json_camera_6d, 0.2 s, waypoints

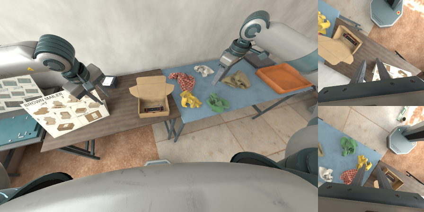R 319 -138 582, -1 51 86, -80 51 -31, 40. L -269 -37 518, 0 38 92, -57 76 -32, 39. Base. Head -6 57. Camera 810, 0 -55 -84
{"right": {"position": [0.319, -0.138, 0.582], "rotation": [0.600, 0.694, -0.398, -0.800, 0.511, -0.314], "gripper": 0.040}, "left": {"position": [-0.269, -0.037, 0.518], "rotation": [0.822, 0.527, -0.216, -0.569, 0.759, -0.315], "gripper": 0.039}, "base": [0.000, 0.000, 0.000], "head": [-0.098, 0.991]}

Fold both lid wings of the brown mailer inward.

{"right": {"position": [0.316, -0.141, 0.585], "rotation": [0.612, 0.683, -0.399, -0.791, 0.521, -0.320], "gripper": 0.040}, "left": {"position": [-0.272, -0.039, 0.522], "rotation": [0.822, 0.525, -0.219, -0.569, 0.759, -0.317], "gripper": 0.039}, "base": [0.001, 0.000, 0.001], "head": [-0.098, 0.991]}
